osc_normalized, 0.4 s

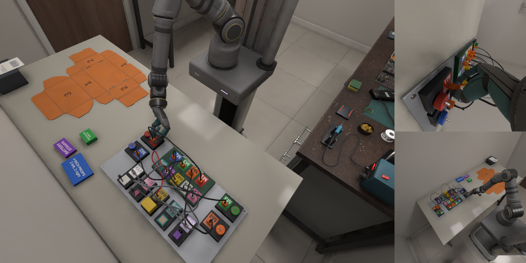R 525 61 47, 79 3 -62, -4 100 -1, 5, tips 16 27 104, 18 50 106, 6 38 53. Base. Camera 748 437 696, -45 -36 -82, -67 74 5

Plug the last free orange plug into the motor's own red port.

[0.000, 0.000, 0.000, 0.000, 0.000, 0.000, 1.00, 0.011, -0.004, 0.001, -0.012, 0.029, 0.016, 0.000, 0.000, 0.000, 0.000, 0.000, 0.000]
